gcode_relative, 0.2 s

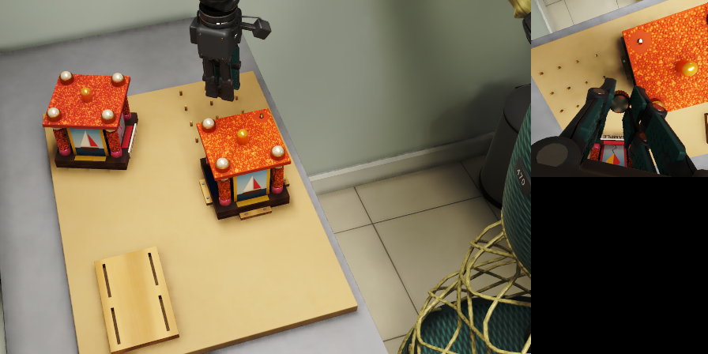R 661 -280 194, 0 1 -100, 39 92 1, 21. Camera 691 693 1077, -7 -64 -76, -99 11 0

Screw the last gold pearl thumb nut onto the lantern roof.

G91 G1 X-20.6 Y11.1 Z11.2 A-0.1 B-0.2 C21.7 S15.2
